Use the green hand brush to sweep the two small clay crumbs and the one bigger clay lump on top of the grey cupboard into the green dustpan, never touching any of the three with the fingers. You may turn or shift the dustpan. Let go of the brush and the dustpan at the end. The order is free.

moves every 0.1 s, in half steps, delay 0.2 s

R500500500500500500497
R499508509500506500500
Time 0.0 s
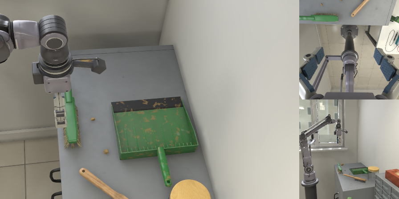C554 R479706390500600501519501402106

R498518524500516500491
R497534545500532500500
R494550566500546500493
R493562579500556500500
R494566587500560500492
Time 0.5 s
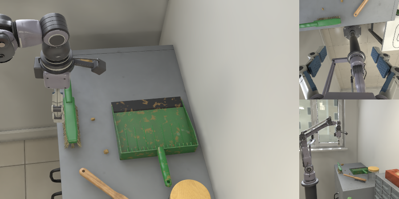C554 R478711397500600500501500400095

R493568588501562498500
R493566588503562499493
R494566589503562499500
R494568589502564501492
R493568588502564501500
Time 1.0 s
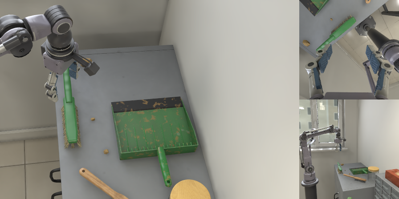C554 R476730421500600500447500415077

R493568588502564501493
R495566585502560501500
R494564582501558498500
R495552569501550498500
R497538549502536501500
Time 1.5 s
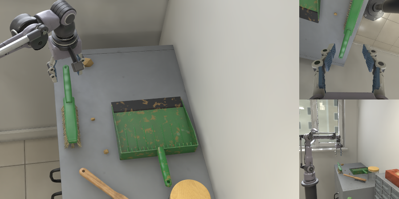C554 R474749444500600499409500459062

R498522527502520501500
R498506511502508501497
hold
hold
hold
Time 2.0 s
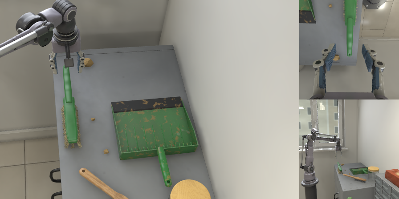C554 R473756454499600500402499481059

hold
R499524497500500500497
R499552497500500500492
R497574498
R497584498
R498578499
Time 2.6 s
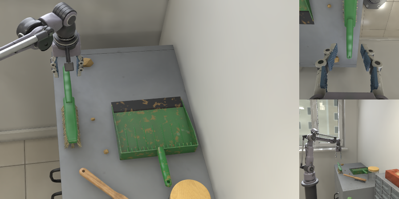C554 R473761453499600500402499481052

R498566499
R500556500
R500546500
R500526500
hold
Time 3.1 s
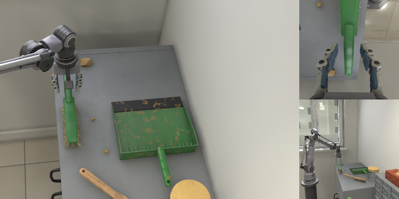C554 R473781453499600500402499481051

hold
R500498500500498500485
hold
hold
hold
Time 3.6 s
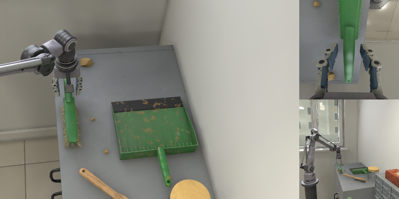C554 R473784453499600500402499481051

hold
hold
hold
hold
R500500500500500500464
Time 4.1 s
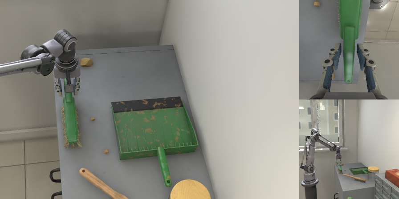C554 R473784453499600500402499480036

hold
hold
hold
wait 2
R499476502
R498450508500494500500
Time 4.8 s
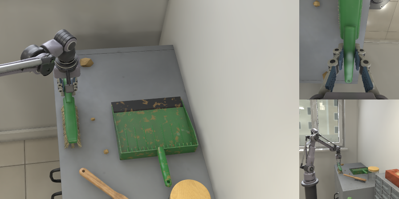C554 R473784453499600500402499480021

R489442526498474499500
R480448551498452499500
R470468580498428499500
R462490598500408500500
R461500600500400500500
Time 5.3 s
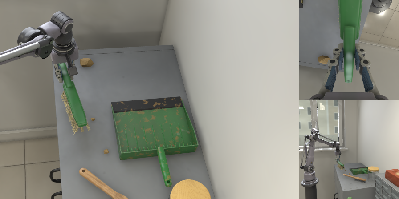C554 R470772461500600500411500455021

R466500591500398500500
R475502571498398499500
R483504553498396499500
R492506534500398500500
R495506525500400500500
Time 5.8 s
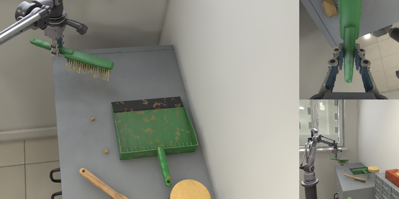C554 R461772485500600500486500401021

R498504515501416498500
R498502511499438497500
R500500504499468497500
hold
R500500500501498498500
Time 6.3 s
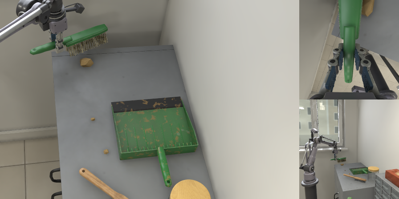C554 R460774490500600500559500419021

hold
hold
R503520499
R504540498
R509544489
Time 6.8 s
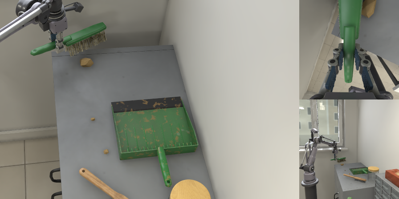C554 R460775490500600500561499420021

R517536480
R529520461501494498500
R540506447501486498500
R551502437500478500500
R560502433500472500500
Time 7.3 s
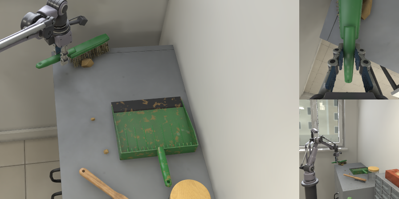C554 R465784484500600500563500423021

R567500432501470498500
R570500434498472499500
R576500437498476499500
R581502440499480497500
R583502444499484497500
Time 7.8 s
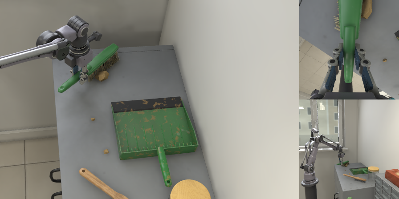C554 R482784466500600501581500442021

R586500448498490499500
R590500448498496499500
R597502445498498499500
R597498445
R592496449497504501500
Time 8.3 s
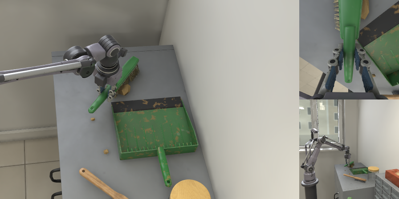C554 R506784451500600500587500451021

R564494465497516501500
R533494480498534499500
R504496493499564497500
R490496494502588497500
R489496482502584497500
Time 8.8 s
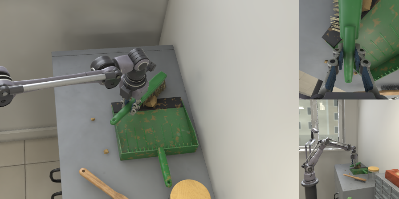C554 R523783441499600499576500435021

R496496467501570498500
R498490467502550501500
R500478477502528501500
R496452491501512498500
R486430496
